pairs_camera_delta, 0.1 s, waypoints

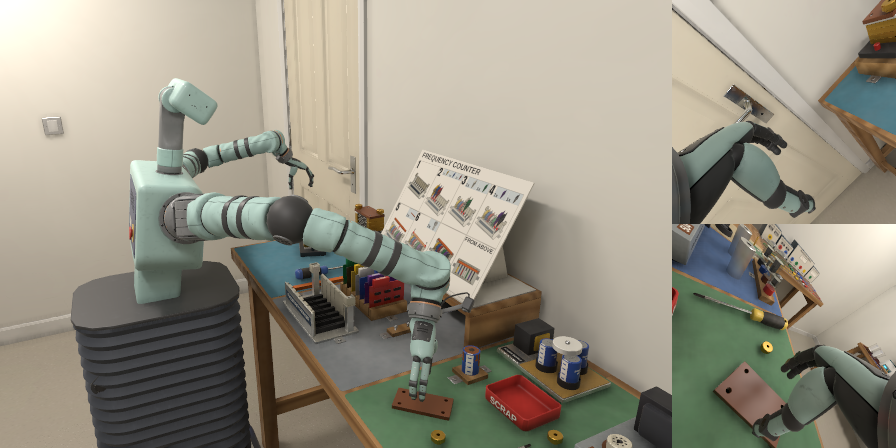R 164 296 968, 2 94 33, -35 32 -88, 66, tips 13 0 105, 18 78 105, 3 78 105. L -133 -147 1963, 3 94 33, -91 16 -37, 66, tips 13 0 104, 18 -78 105, 3 -79 106. Base. Camera 658, -2 -94 -33

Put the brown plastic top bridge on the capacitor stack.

R: position x=+5 y=+33 z=+11 rotation rx=+0.0 ry=-0.3 rz=-0.3 grip=+1 thumb thumb_x=+0 thumb_y=-1 thumb_z=+0 index index_x=+0 index_y=+0 index_z=+0 middle middle_x=+0 middle_y=+0 middle_z=+0 | L: position x=+0 y=+0 z=+0 rotation rx=+0.0 ry=+0.3 rz=+0.2 grip=-1 thumb thumb_x=+0 thumb_y=+0 thumb_z=+0 index index_x=+0 index_y=+1 index_z=+0 middle middle_x=+0 middle_y=+0 middle_z=+0 | base forward=+0 left=-1 turn_left=+0.0
